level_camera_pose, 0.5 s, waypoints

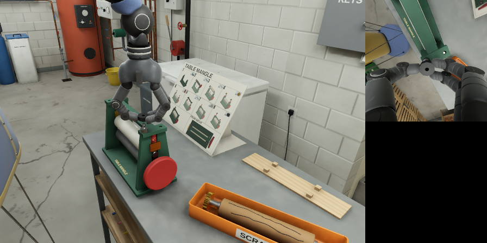R -106 329 655, 0 100 0, 100 0 7, 20, tips 0 -23 158, 15 21 160, -15 18 160. Camera 581, 1 45 89, 100 -2 0
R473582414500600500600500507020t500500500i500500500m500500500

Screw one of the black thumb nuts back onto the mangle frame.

R473585413500600500600500506005t500508496i500491496m500494498
